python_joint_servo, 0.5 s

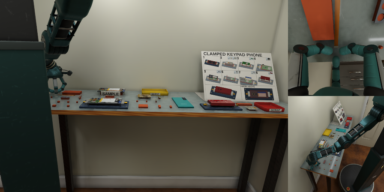R joints -93 49 38 -39 -78 -100, 122 559 8, 0 0 -100, -95 -31 0, 18, tips 0 -18 136, 15 9 135, -15 8 135. Torso joints 616. Base. Camera -163 -530 296, 64 72 -28, 75 -66 3
arm.servo_j([-1.617, 0.849, 0.660, -0.685, -1.355, -1.738])
arm.gripper.move(0.018)
arm.move_thumb(0.000, -0.018, 0.136)
arm.move_index(0.015, 0.009, 0.135)
arm.move_middle(-0.015, 0.008, 0.135)
torso.move(0.616)
base.move(0.000, 0.000, 0.000)

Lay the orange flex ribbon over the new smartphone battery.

arm.servo_j([-1.619, 0.877, 0.560, -0.701, -1.314, -1.675])
arm.gripper.move(0.021)
arm.move_thumb(0.000, -0.020, 0.137)
arm.move_index(0.017, 0.009, 0.136)
arm.move_middle(-0.017, 0.009, 0.136)
